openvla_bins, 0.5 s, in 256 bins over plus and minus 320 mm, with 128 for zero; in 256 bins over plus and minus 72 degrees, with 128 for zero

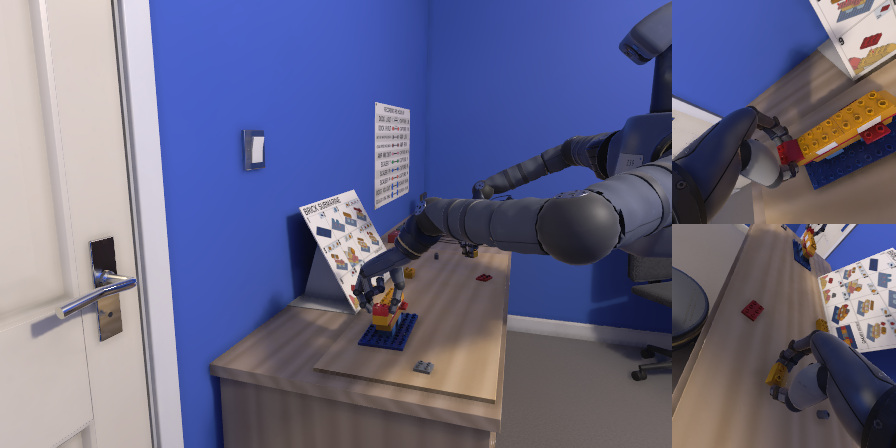R 451 94 1564, 1 98 18, -65 15 -75, 25, tips 15 25 124, 23 66 125, 6 65 126, -10 43 56, -22 42 51. L 92 169 965, 1 98 18, 95 5 -32, 29, tips 15 -23 125, 23 -67 126, 7 -67 125, -10 -42 56, -22 -42 51. Base. Camera 440, -1 -98 -18

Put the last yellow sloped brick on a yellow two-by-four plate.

99 128 82 129 155 132 27 128 128 128 128 128 128 128 128 128 128 128 128 128 128 128 140 118 105 128 133 129 126 128 131 128 128 124 128 128 124 128 128 129 131 128 128 130 128 128 128
